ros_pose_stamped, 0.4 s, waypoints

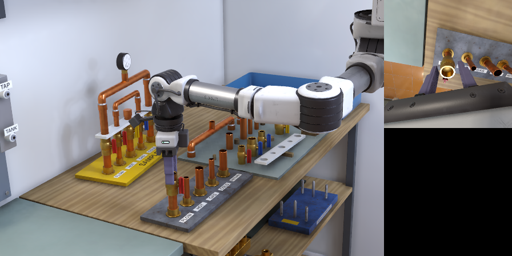R 625 368 121, 0 1 -100, 42 -91 -1, 42. Base. Camera -157 1541 756, 49 -80 -34, -86 -51 -4
pose: {position: {x: 0.6245, y: 0.3682, z: 0.1207}, orientation: {x: -0.977, y: -0.214, z: 0.001, w: 0.003}}
gripper: {position: 0.0421}
base: {forward: 0.0000, left: 0.0000, turn_left: 0.000}

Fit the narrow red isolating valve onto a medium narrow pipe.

pose: {position: {x: 0.6238, y: 0.3640, z: 0.1432}, orientation: {x: -0.977, y: -0.214, z: 0.001, w: 0.003}}
base: {forward: -0.0001, left: 0.0000, turn_left: 0.000}
